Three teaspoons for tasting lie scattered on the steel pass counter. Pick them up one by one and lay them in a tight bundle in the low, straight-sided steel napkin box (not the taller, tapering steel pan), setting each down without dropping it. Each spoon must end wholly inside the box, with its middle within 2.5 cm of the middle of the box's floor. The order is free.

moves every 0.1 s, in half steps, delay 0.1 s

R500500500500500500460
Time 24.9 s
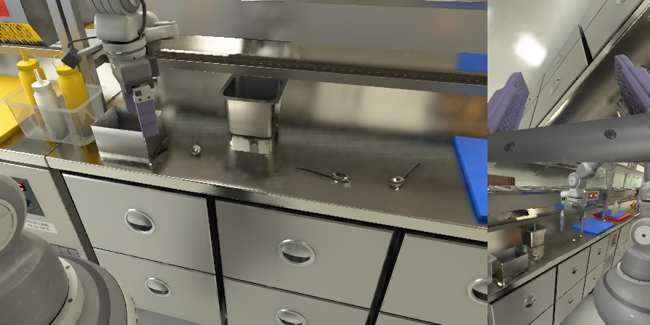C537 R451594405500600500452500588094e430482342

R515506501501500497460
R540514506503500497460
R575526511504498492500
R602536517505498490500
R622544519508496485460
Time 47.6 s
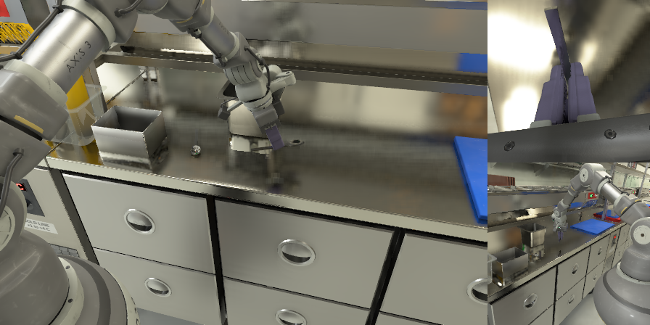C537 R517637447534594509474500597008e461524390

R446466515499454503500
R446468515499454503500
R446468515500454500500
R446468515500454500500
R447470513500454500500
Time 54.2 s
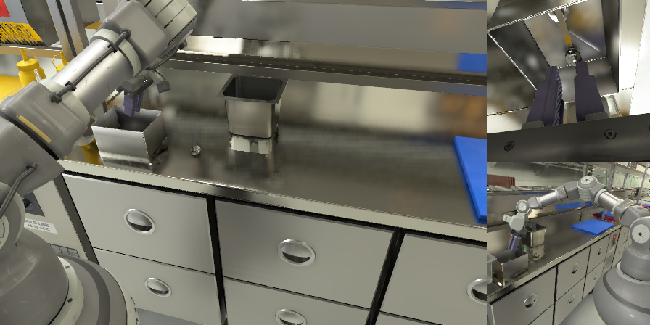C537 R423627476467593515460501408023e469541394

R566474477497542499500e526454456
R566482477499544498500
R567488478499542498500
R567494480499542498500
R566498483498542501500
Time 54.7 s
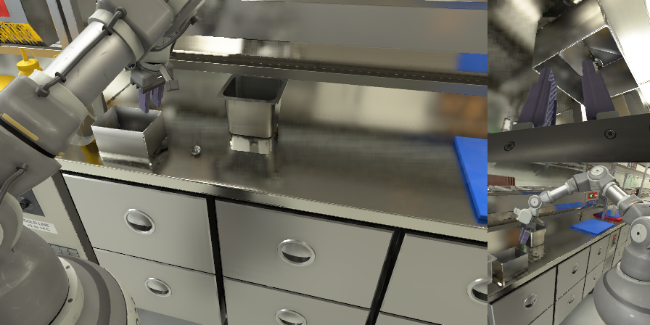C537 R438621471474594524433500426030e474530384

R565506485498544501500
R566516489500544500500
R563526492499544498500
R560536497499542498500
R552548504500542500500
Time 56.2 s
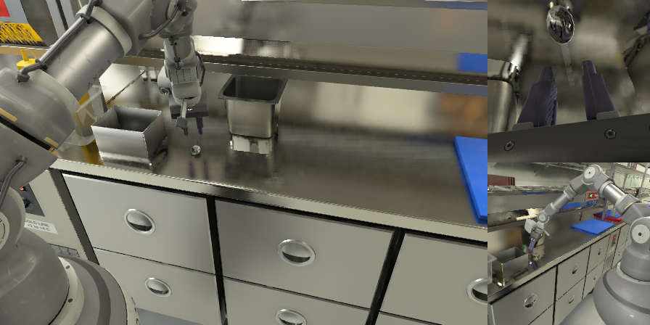C537 R463642472496594534401500489030e468530389

hold
hold
R500518506500502500500
R502536512500506500500
R505550515
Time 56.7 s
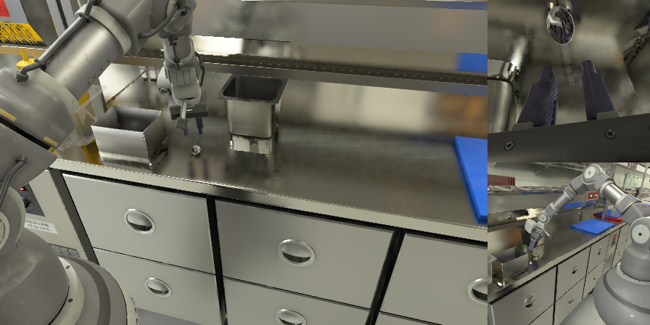C537 R463642472496594535401500489030e468530389

R507546515500506500500
R504538511500504500500
R501530508
R500520506
R499512503
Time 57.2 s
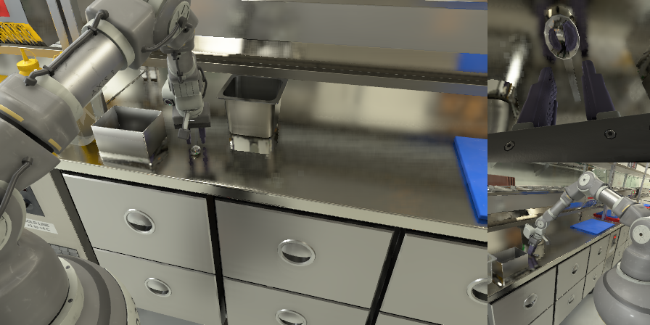C537 R463652475498594534400500493030e466538394

hold
hold
hold
R500500500500500500470
hold
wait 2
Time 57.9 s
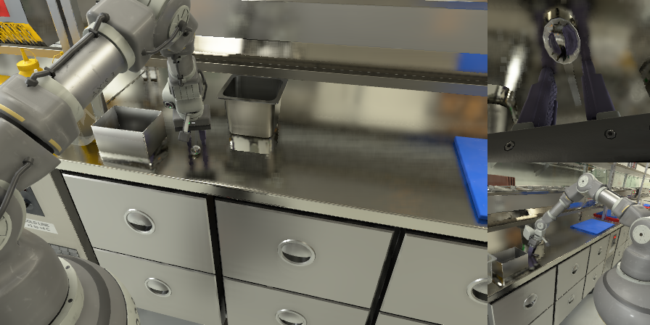C537 R463654476498594535400500493027e466540394

hold
hold
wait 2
R499484496500494500500
R496464495500488500500
R494440494500478500500
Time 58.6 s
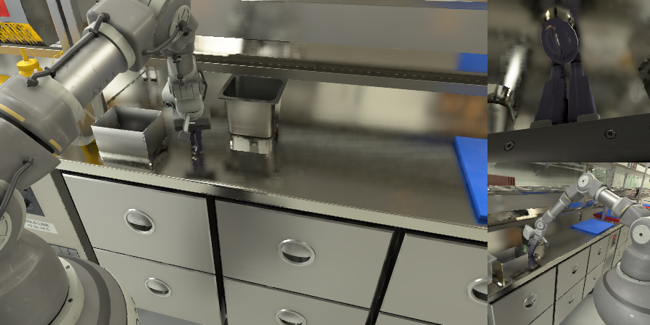C537 R463653475497594535400500491008e466539394

R491426492500470500500
R484418497500462500500
R479418499500460500500
R469422502501458502500e534490468
R465428503499458503500
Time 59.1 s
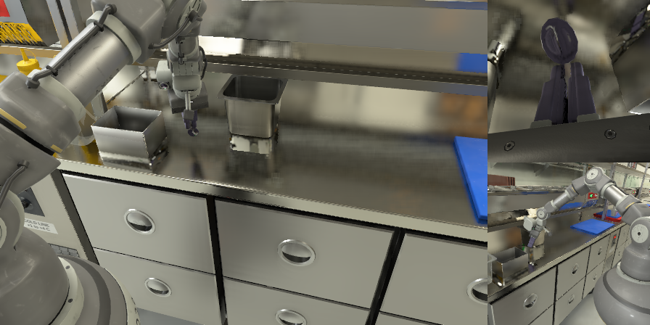C537 R459635475489594533406501465008e473532386

R459436503499456503500
R453442505500456500500
R445450505500456500500
R441456505500458500500
R434466504498458501500
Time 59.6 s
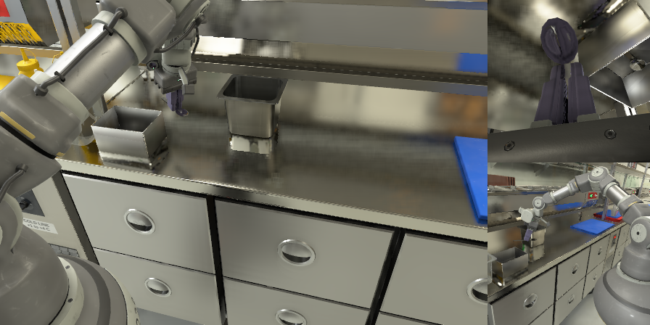C537 R450623475479594528421501439008e476532384

R430476506500458500500
R427488507500458500500
R423500508500458500500
R421512509500458500500
R418522508500458500500
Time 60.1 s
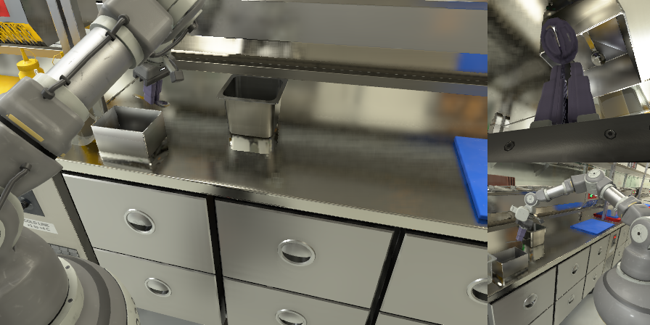C537 R433620477471594519447501415008e471536389

R424530506500462500500
R434536504500466500500
R449536506501474502500
R461534504501482502500
R478522503500490500500
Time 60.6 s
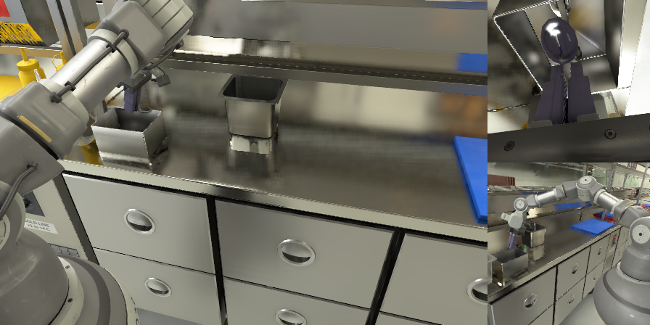C537 R420627478467594511468500405008e466543396

hold
hold
hold
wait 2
R499514498
R500530500
